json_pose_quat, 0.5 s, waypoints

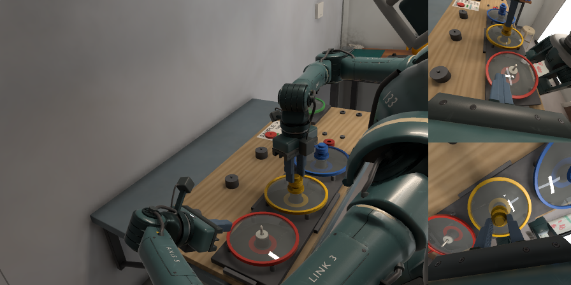R 327 -6 963, 0 0 -100, -29 -96 0, 29. L 382 232 958, -18 -82 -54, -98 21 0, 0. Base. Camera 17 674 1478, 56 -68 -48, -81 -58 -12
{"right": {"position": [0.327, -0.006, 0.963], "rotation": [0.002, 0.989, -0.145, 0.001], "gripper": 0.029}, "left": {"position": [0.382, 0.232, 0.958], "rotation": [0.373, 0.553, -0.681, 0.300], "gripper": 0.000}, "base": [0.000, 0.000, 0.000]}

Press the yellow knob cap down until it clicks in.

{"right": {"position": [0.327, -0.006, 0.973], "rotation": [0.001, 0.989, -0.146, 0.003]}}
